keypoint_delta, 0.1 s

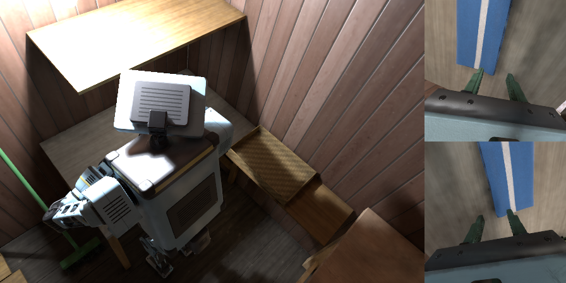R -218 1367 859, -17 97 16, -71 -23 67, 50. L -352 1368 717, -17 97 16, 71 24 -67, 50. Base. Camera 1446, 9 81 58, 99 -11 0

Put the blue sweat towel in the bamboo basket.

R489493506504500493504504494 L492494512507499493506504494
